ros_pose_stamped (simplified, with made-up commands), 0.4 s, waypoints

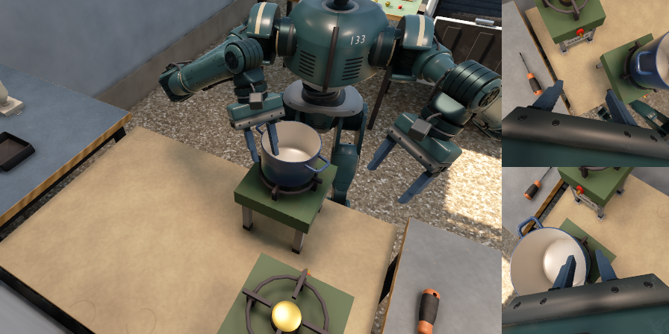R 503 -109 300, 36 30 -88, 59 -81 -4, 38. L 546 147 326, 25 -32 -91, -78 -63 1, 80. Base. Camera 990 -11 803, -65 -17 -74, -24 97 -2
right_pose: {position: {x: 0.5027, y: -0.1088, z: 0.2995}, orientation: {x: -0.924, y: -0.297, z: -0.222, w: 0.091}}
right_gripper: {position: 0.0378}
left_pose: {position: {x: 0.5463, y: 0.1470, z: 0.3257}, orientation: {x: 0.883, y: -0.422, z: 0.184, w: 0.094}}
left_gripper: {position: 0.0798}
base: {forward: 0.0000, left: 0.0000, turn_left: 0.000}

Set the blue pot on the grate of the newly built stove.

right_pose: {position: {x: 0.4876, y: -0.1496, z: 0.3710}, orientation: {x: -0.924, y: -0.297, z: -0.222, w: 0.091}}
right_gripper: {position: 0.0778}
left_pose: {position: {x: 0.5461, y: 0.1467, z: 0.3259}, orientation: {x: 0.883, y: -0.422, z: 0.184, w: 0.094}}
base: {forward: 0.0001, left: 0.0000, turn_left: 0.000}
